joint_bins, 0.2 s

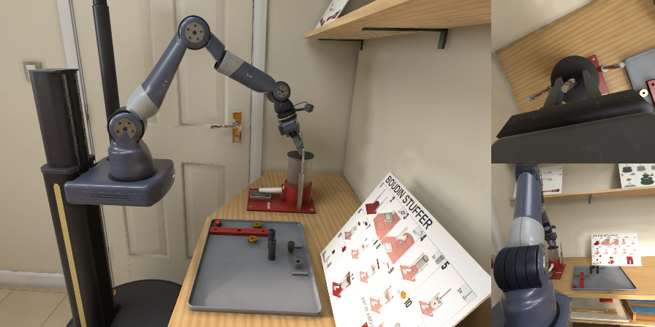R joints -14 43 75 -13 39 -152, 648 113 212, 42 -5 -91, -10 -99 0, 38. Torso joints 555. Base. Camera 507 -1006 546, -5 94 -33, 100 6 2

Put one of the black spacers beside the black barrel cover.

128 127 128 128 129 128 94 128 128 128 128
